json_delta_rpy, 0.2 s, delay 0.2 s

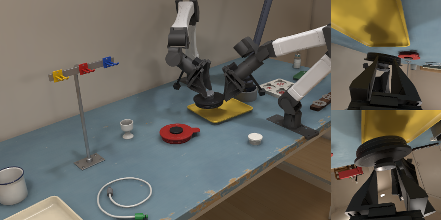R 259 35 915, -44 71 -56, -88 -46 11, 49. L 195 82 887, 61 -46 -65, 60 80 -1, 36. Camera 1161 1078 1489, -50 -75 -43, -82 58 -5

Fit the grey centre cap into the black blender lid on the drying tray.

{"right": {"position": {"x": -0.1, "y": 0.3, "z": -0.6}, "rotation": {"roll": 0.0, "pitch": 0.1, "yaw": 0.0}, "grip": 0.51}, "left": {"position": {"x": -0.2, "y": 0.3, "z": -0.3}, "grip": 0.35}}
